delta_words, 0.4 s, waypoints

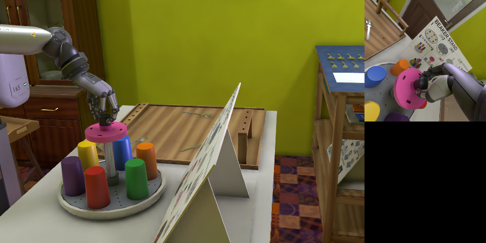R -202 335 900, -1 100 1, 93 2 -38, 21, tips 10 23 104, 21 56 106, 5 57 105, -9 34 49. Base. Camera 1336, -2 37 93, 100 4 0

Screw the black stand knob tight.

R left 1 up 1 near 2 tipnear 1 cw 54 close 15t506508498i498492498m500495498r500501498 B500500500
